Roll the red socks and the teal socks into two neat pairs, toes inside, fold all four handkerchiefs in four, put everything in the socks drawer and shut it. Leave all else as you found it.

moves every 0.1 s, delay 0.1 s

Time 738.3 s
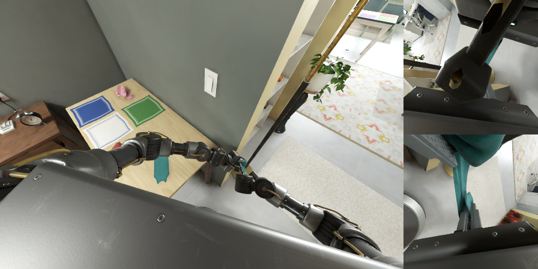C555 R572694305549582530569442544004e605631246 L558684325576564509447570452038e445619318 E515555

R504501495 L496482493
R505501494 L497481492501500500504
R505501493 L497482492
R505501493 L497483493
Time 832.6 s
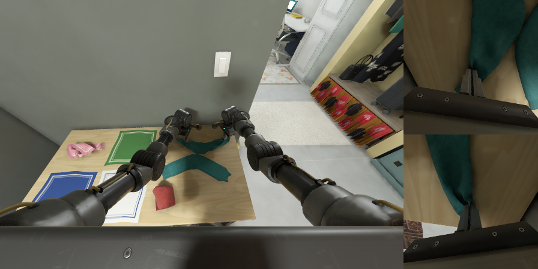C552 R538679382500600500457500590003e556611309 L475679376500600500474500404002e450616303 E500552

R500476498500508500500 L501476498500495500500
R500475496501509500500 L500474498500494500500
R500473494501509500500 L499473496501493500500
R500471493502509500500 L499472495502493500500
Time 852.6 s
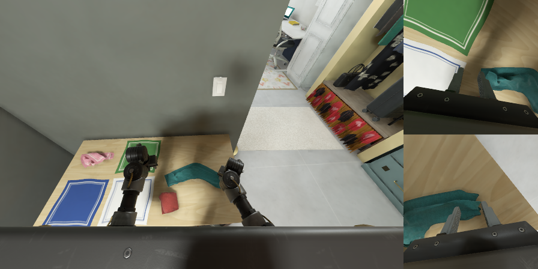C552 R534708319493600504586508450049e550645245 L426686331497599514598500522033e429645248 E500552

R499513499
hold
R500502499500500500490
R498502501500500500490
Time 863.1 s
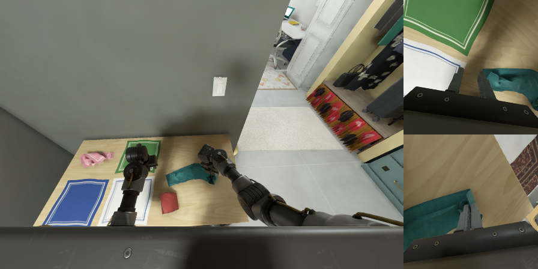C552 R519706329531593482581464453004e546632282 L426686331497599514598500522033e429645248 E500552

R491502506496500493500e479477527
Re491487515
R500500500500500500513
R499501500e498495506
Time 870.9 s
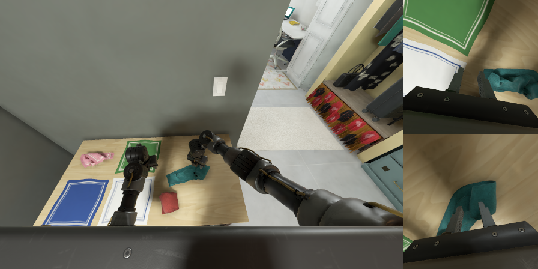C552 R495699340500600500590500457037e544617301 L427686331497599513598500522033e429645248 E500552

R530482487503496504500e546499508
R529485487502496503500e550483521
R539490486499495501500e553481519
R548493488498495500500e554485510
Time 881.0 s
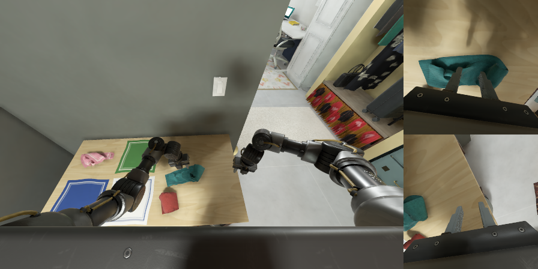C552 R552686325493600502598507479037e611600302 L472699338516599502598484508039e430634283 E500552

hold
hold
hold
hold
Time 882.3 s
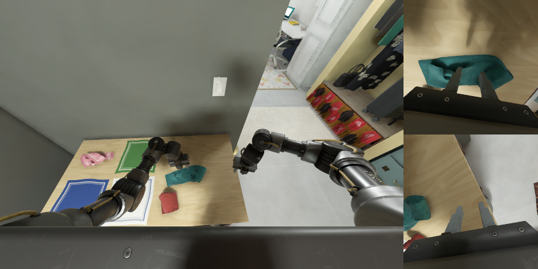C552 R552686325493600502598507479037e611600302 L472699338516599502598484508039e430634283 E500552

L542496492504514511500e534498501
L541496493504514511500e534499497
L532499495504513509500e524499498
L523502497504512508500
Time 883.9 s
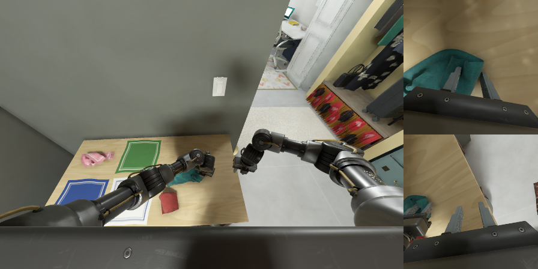C552 R552686325493600502597507479037e611600303 L500711335489598516592517464038e450627291 E500552

L495503502
L495503501499500499490
L494503501
L495504501499499499492
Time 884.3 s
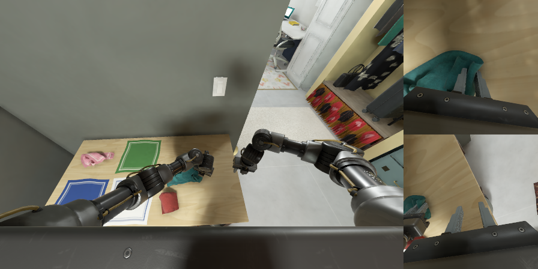C552 R552686325493600502598507479037e611600303 L499711335489598516592516464017e448627291 E500552

L493504502499499500492
L492504502500500500495
L493504501500500500495
hold
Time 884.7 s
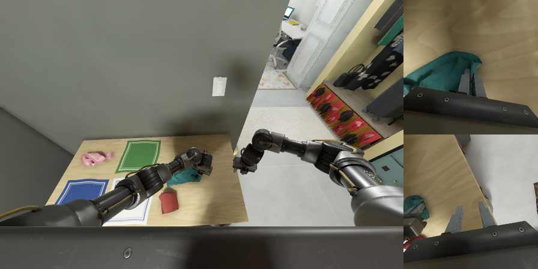C552 R552686325493600502597508479037e611600303 L497711336489598516592516464007e446628291 E500552

hold
hold
L497499499498500496500
L496492499496500491500
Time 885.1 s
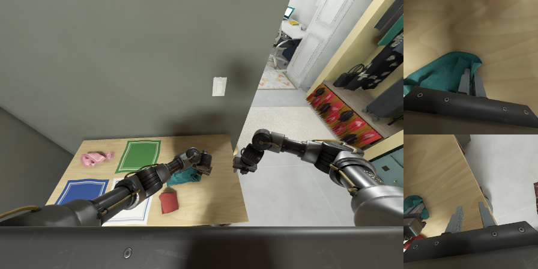C552 R552686325493600502597508479037e611600302 L496710336491598515592514464007e445628291 E500552

L495488499496500489500
L495486499496499490500
L494486498496496490500e486503496
L493488498495493490500
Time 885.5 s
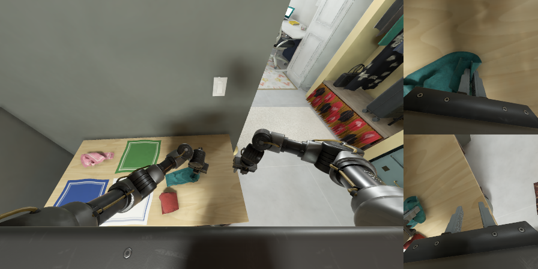C552 R552686325493600502598507479037e611600302 L495705335505599510594498466007e439630289 E500552

L491490498495492490500
L490491499496491490500
L490491498496491489500
L490491498496491489500
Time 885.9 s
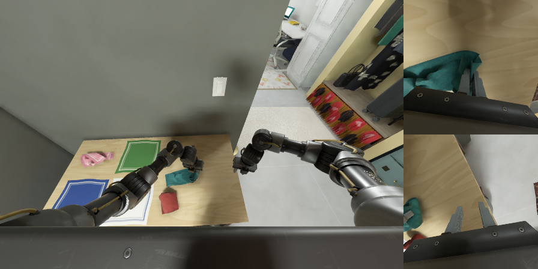C552 R552686325493600502598507479037e611600302 L491701335519598505596482478007e433632285 E500552

L489494498496490488500
L488498498497490487500
L486501497497489486500
L486500497498489485500
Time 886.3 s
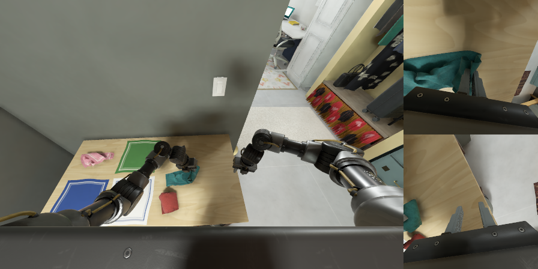C552 R552686325493600502597507479037e611600302 L486699334536593504593464494007e426635279 E500552

L486500497498488485500
L486500498498489486500
L487504498499490487500
L488508498500491488500
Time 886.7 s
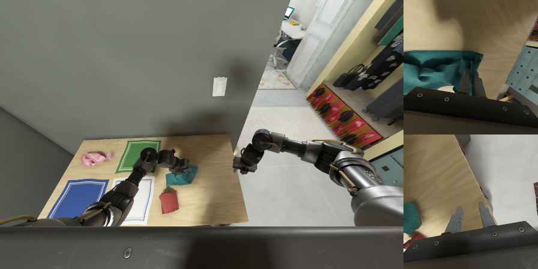C552 R552686325493600502598507479037e611600302 L481699333551585508585448508007e420638272 E500552

L489510497501492489500
L488509498501492489500
L487509498501492489500
L489509498501492489500
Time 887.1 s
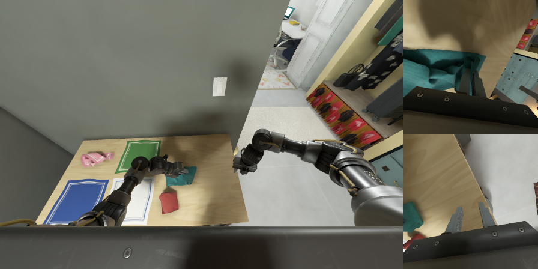C552 R552686325493600502597507479037e611600302 L475704332564575517573434518007e415640262 E500552

L493505499501495493500
L497502499
L500500500
hold
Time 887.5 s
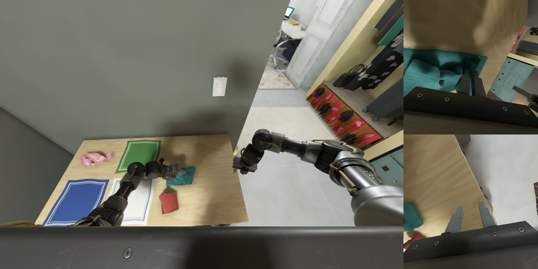C552 R552686325493600502597507479037e611600302 L473705332568571520568429520007e414641260 E500552

hold
hold
L494503499500502500500
L488505497500505501512
L487504498499506505500
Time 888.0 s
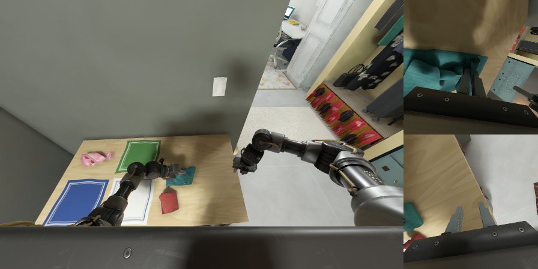C552 R552686325493600502597507479037e611600302 L471706331568571519569430518007e412640261 E500552

L490500498497505509523
L492498498496503513500
L492498498497501515500
L492499498497500514500
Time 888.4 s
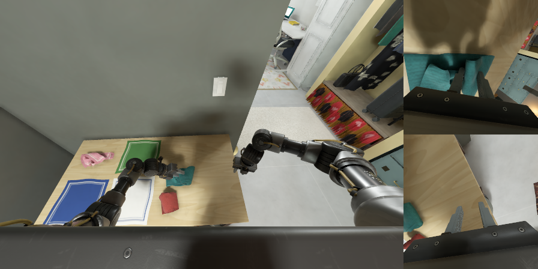C552 R552686325493600502598507479037e611600302 L467706330558581512579441517030e411639264 E500552

L490500498497500513500
L490500498497500513500
L490500498497500513503
L491499499497500512500
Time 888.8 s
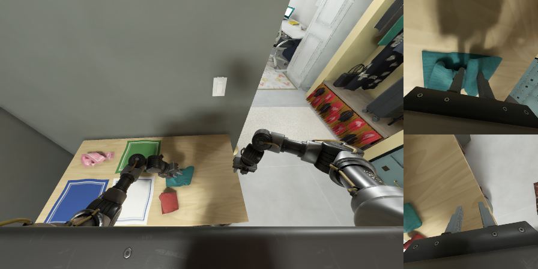C552 R552686325493600502598507479037e611600302 L464706330543590509588456518030e411638266 E500552

L492498498497500512509
L493492498498500512500
L495486498498500511500e505495517
L497482500498501511500e492484531
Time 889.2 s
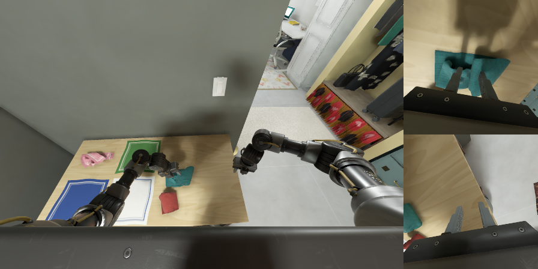C552 R552686325493600502598507479037e611600302 L460705329527596506594473520039e413637270 E500552

L496486500498501508500e483479534
R500500500 L495493500498500504500e487485521
hold
hold
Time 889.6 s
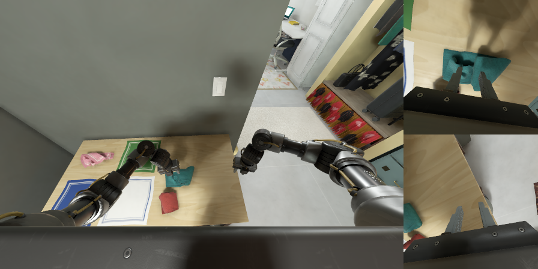C552 R552686325493600502598507479037e611600302 L458699329515599504597484520039e408631280 E500552

hold
L501500499
hold
hold
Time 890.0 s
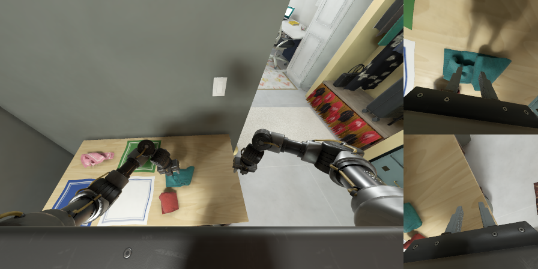C552 R552686325493600502598507479037e611600302 L458699329516599503597484520039e408631281 E500552

L501500500
hold
hold
hold
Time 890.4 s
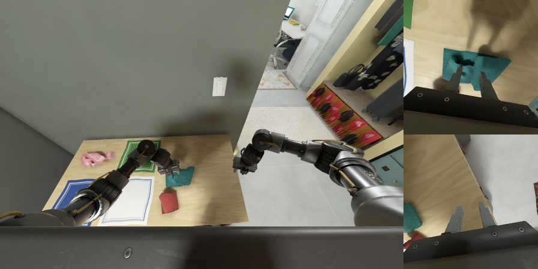C552 R552686325493600502598507479037e611600302 L459699329516599503597484520039e409631281 E500552

L513499500501505505504e508494516
L527497499501510509507e516484533
L533495500501513511500e524477543
L531496500501513511500e529474543
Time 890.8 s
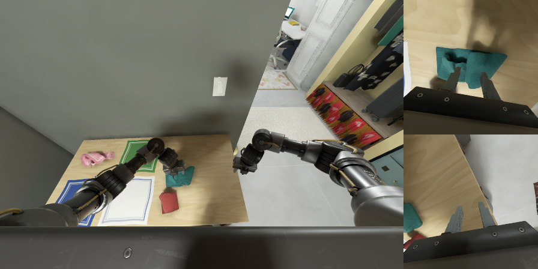C552 R552686325493600502598507479037e611600302 L468698328506600503599494508046e415626292 E500552

L527500500501512512500e535479535
L523503500502510512500e539484525
L521504500503510512500e541488517
L519507501503509511500e540491511
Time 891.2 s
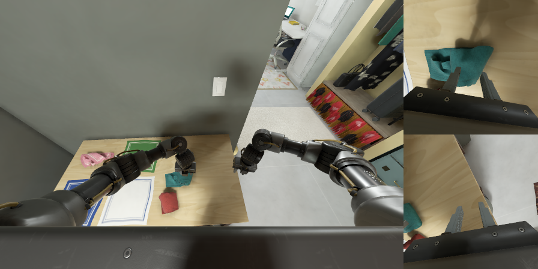C552 R552686325493600502598507479037e611600302 L478699328489599507599511492046e430618303 E500552

L512522501502506507500e527499502
L505535500e513506494
L500531500
L499517500
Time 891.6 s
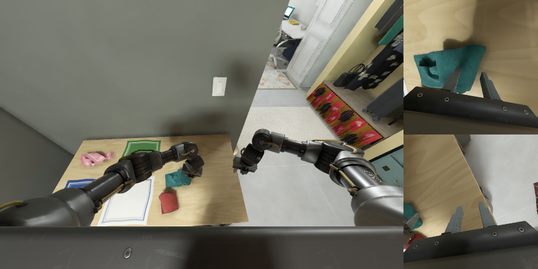C552 R552686325493600502597508479037e611600302 L481710329483598509597518487046e438619302 E500552

L499508499
L499504499500500499491
L498504500
L495504500500500499483
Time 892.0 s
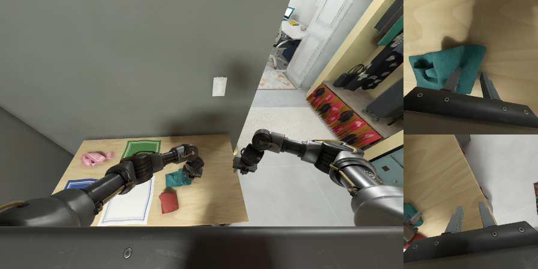C552 R552686325493600502597508479037e611601303 L480711330483598510597519487037e438619303 E500552

L495504499
L495505499499500499490
L494505499
L494505499499499499490
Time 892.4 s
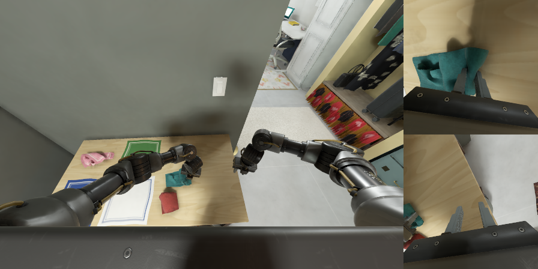C552 R552686325493600502597507479037e611601303 L479711330482598510597519487020e437619303 E500552

L493506500
L493506500500500499494
L492506499500500499494
hold
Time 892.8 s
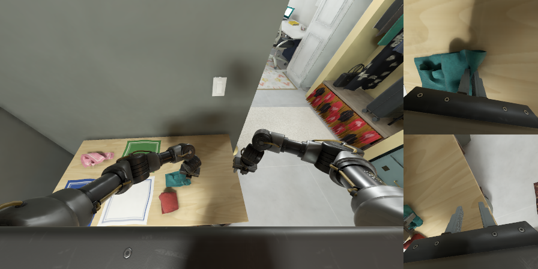C552 R552686325493600502597508479037e611600303 L477711330483598510598518487007e435619303 E500552

L494506499
hold
hold
hold
L495500498499500495500
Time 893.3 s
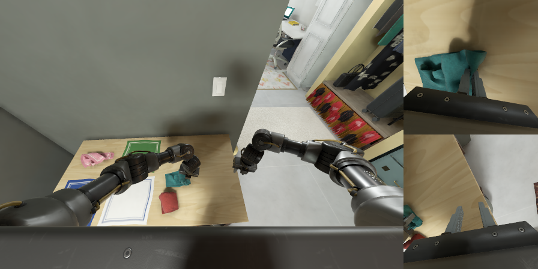C552 R552686325493600502597508479037e611600303 L477711330484598510598518488007e434619303 E500552

L494493498498500490500
L494488499498500488500
L494484499498499487500
L491483497498497486500
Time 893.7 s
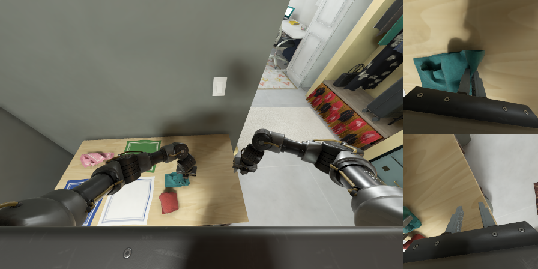C552 R552686325493600502598507479037e611600302 L476707329496600508599505487007e421619301 E500552

L487484496498494485500
L484485496497493484500
L483486497497493483500
L483490497498494484500e456496480
